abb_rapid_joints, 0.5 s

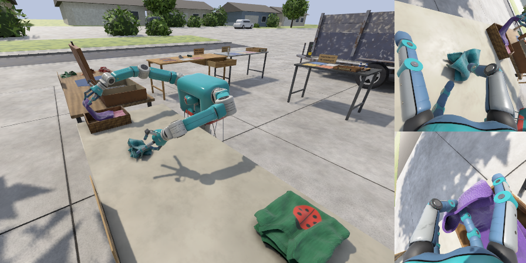R joints 110 44 -110 44 -78 36 31, 803 -296 195, 79 0 -61, -61 2 -79, 1, tips 0 -14 122, 76 0 122, 0 1 123, -76 0 122. L joints 90 77 -93 68 -17 53 -77, 630 365 122, 43 -71 -56, 30 -47 83, 40, tips 0 27 123, 95 0 110, 0 -27 123, -96 0 108. Torso joints 299. Base. Camera 892 1174 640, -50 -72 -49, -82 58 -1
T_ROB_R: MoveAbsJ [110.4,43.6,-109.9,44.5,-78.2,36.5,30.5], vmax, fine, tool0;
T_ROB_R: g_MoveTo 1.4;
T_ROB_R: Set_thumb [0.0,-14.0,121.9];
T_ROB_R: Set_index [75.6,0.0,121.7];
T_ROB_R: Set_middle [0.0,0.9,122.7];
T_ROB_R: Set_ring [-75.6,0.0,122.2];
T_ROB_L: MoveAbsJ [89.7,77.0,-92.9,67.5,-16.9,52.8,-76.6], vmax, fine, tool0;
T_ROB_L: g_MoveTo 39.8;
T_ROB_L: Set_thumb [0.0,26.7,123.2];
T_ROB_L: Set_index [95.0,0.0,109.7];
T_ROB_L: Set_middle [0.0,-26.5,123.3];
T_ROB_L: Set_ring [-96.3,0.0,108.2];
Set_torso [299.2];
Set_base [0.0,0.0,0.0];

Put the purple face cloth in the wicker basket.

T_ROB_R: MoveAbsJ [107.8,42.0,-110.4,42.8,-79.5,33.2,31.8], vmax, fine, tool0;
T_ROB_R: g_MoveTo 0.0;
T_ROB_R: Set_thumb [0.0,0.4,113.1];
T_ROB_R: Set_index [76.5,0.0,121.6];
T_ROB_R: Set_middle [0.0,-22.0,104.6];
T_ROB_R: Set_ring [-75.5,0.0,122.3];
T_ROB_L: Set_thumb [0.0,27.0,123.2];
T_ROB_L: Set_index [96.7,0.0,108.1];
T_ROB_L: Set_middle [0.0,-26.6,123.3];
T_ROB_L: Set_ring [-96.8,0.0,108.1];
Set_base [-0.2,0.0,0.0];
